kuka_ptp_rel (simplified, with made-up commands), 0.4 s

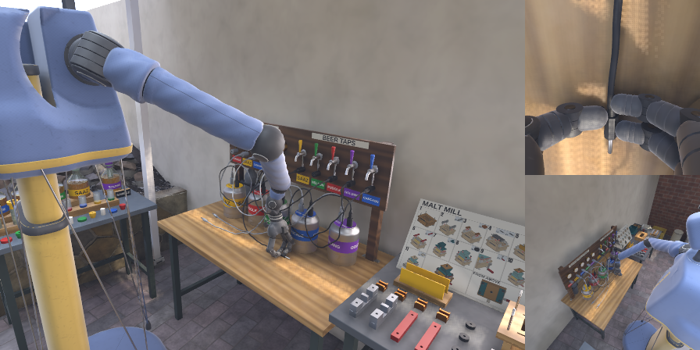R joints 59 37 -102 73 -56 -25 121, 735 -365 4, 5 -17 -98, 100 7 4, 5, tips 0 -17 158, 15 7 159, -15 14 160. Torso joints 938. Base. Camera -212 -1355 845, 61 73 -31, 77 -64 2

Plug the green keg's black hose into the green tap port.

PTP_REL {A1 3.60, A2 6.34, A3 -0.37, A4 13.80, A5 -5.30, A6 -2.84, A7 7.22}
GRIP(0.0)
SET_thumb({thumb_x 0.0, thumb_y 1.4, thumb_z 0.2})
SET_index({index_x 0.0, index_y -2.2, index_z -0.4})
SET_middle({middle_x 0.0, middle_y -1.3, middle_z 0.3})
